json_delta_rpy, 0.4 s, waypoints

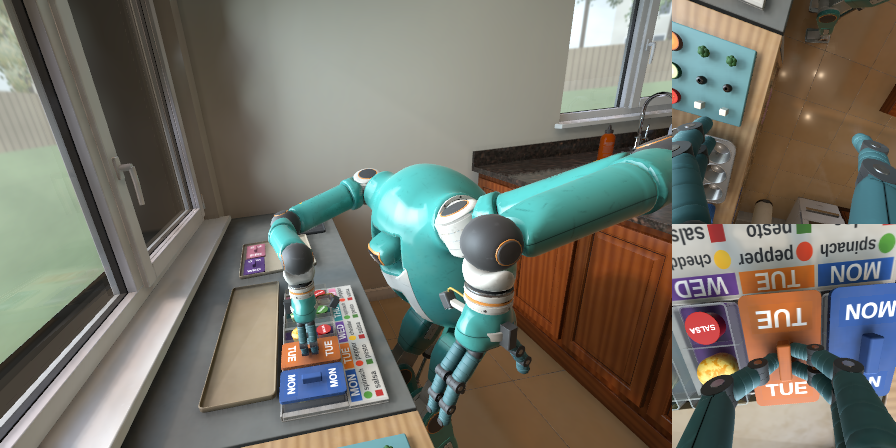R 428 118 59, 0 3 -100, 27 96 3, 9, tips 0 -12 144, 12 13 146, -12 14 146. L 251 482 192, -1 2 -100, -100 -5 1, 126, tips 0 83 141, 12 -82 142, -12 -82 142. Base. Camera 551 765 604, -30 -89 -34, -93 35 -9

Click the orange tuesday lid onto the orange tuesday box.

{"right": {"position": {"x": 0.0, "y": 0.1, "z": 3.4}, "rotation": {"roll": 0.0, "pitch": 0.3, "yaw": -0.1}, "grip": 0.00, "thumb": {"thumb_x": 0.0, "thumb_y": 14.0, "thumb_z": -5.4}, "index": {"index_x": 0.0, "index_y": -11.8, "index_z": -3.8}, "middle": {"middle_x": 0.0, "middle_y": -9.6, "middle_z": -3.7}}, "left": {"position": {"x": 1.1, "y": 0.4, "z": 0.3}, "thumb": {"thumb_x": 0.0, "thumb_y": 0.5, "thumb_z": 0.5}, "index": {"index_x": 0.0, "index_y": -0.6, "index_z": -0.2}, "middle": {"middle_x": 0.0, "middle_y": -0.8, "middle_z": -0.2}}, "base": {"forward": 0.1, "left": 0.0, "turn_left": 0.0}}
